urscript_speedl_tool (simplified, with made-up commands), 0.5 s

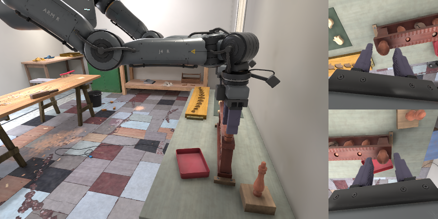R 179 251 482, 0 100 1, -10 1 -99, 46. L 256 254 784, 0 100 1, -60 0 -80, 46. Base. Camera 1123, -1 38 92, 100 3 0

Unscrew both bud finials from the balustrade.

right: speedl(in_tool([-0.001, -0.001, 0.050, -0.01, 0.00, 1.14]), a=5)
right: rq_move(240)
left: speedl(in_tool([-0.001, 0.000, 0.044, 0.00, 0.00, 0.32]), a=5)
left: rq_move(239)
set_base([0.000, 0.000, 0.000])
